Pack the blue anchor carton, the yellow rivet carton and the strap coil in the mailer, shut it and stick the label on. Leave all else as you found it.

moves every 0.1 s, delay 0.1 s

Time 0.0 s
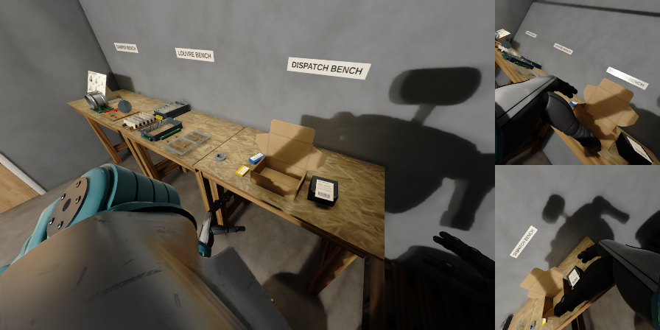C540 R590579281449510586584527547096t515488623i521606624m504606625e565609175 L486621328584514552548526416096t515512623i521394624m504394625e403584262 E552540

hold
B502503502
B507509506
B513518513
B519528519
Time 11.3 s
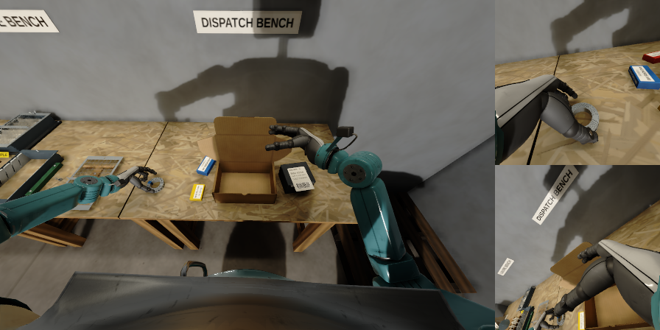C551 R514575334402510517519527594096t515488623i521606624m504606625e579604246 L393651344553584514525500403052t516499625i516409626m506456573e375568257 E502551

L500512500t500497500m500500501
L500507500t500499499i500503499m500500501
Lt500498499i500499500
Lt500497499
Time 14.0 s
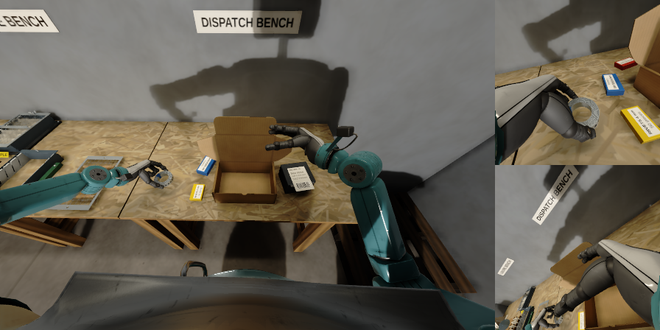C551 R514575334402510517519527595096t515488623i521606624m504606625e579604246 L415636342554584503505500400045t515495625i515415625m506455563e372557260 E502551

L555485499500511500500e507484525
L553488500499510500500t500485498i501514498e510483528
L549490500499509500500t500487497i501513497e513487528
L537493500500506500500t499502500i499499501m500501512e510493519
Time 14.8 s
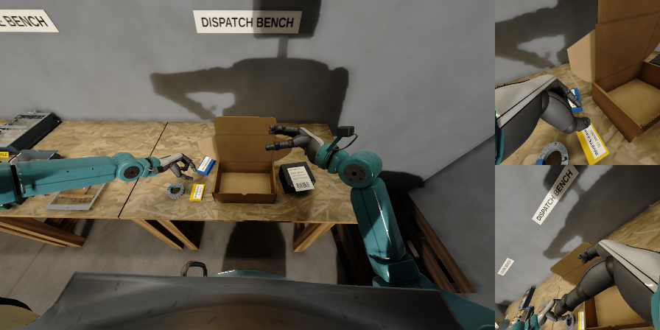C551 R514574334402510517519527595096t515488623i521606624m504606625e579604246 L442630342554584494488500401014t515474624i515434625m506456574e377550273 E502551

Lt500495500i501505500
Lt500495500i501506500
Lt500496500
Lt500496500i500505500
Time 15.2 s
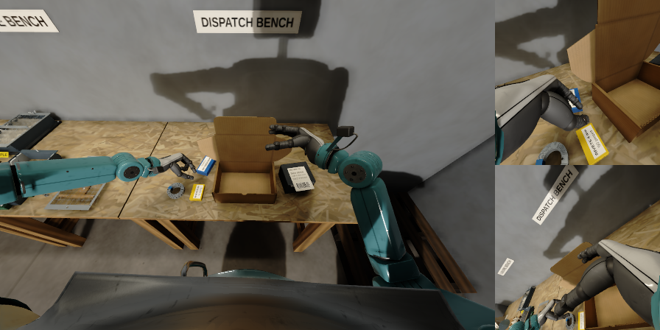C551 R514574334402510517519527595096t515488623i521606624m504606625e579604246 L442630342554584494488500401004t515468624i516441626m506456574e377550273 E502551

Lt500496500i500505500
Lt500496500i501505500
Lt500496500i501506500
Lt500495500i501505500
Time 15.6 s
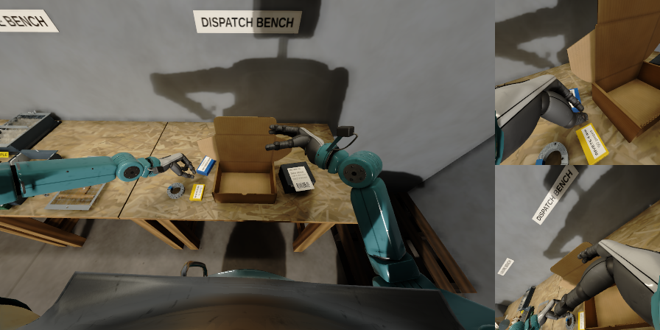C551 R514575334402510517519527595096t515488623i521606624m504606625e579604246 L442630342554584494488500401000t515464624i517446626m506456574e377551273 E502551

L497501499500501500500t500504500i499493499
L489504498t500511500i499485500
L483507498500502500500t500517500i499480500
L482508497500503500500t500518500i499480500
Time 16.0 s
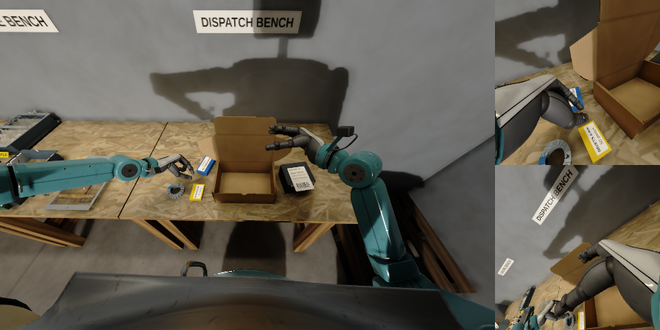C551 R514575334402510517519527595096t515488623i521606624m504606625e579604246 L437632341554584492485500401016t515475625i516431626m506456574e376552271 E502551

L483507497500504500500t500518500i499482500
L483507497500504500500t500518500i500482500
L480508496500505500500t500519500i500483500
L477507496500505500500t500517500i500484500
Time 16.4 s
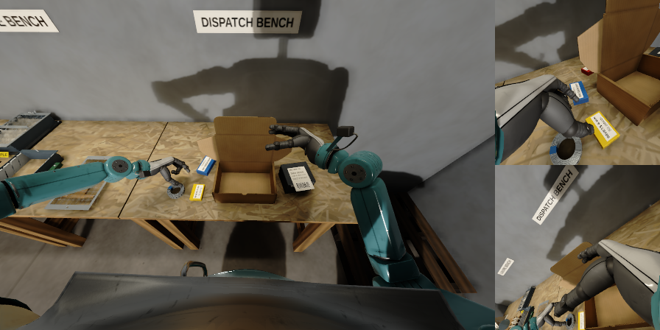C551 R514575334402510517519527595096t515488623i521606624m504606625e579604246 L430634340553584489480500402046t515495625i515411626m506456574e375558265 E502551

L477505496500505500500
L479506496501504500500
L480509496500503500500
L483513497500503500500
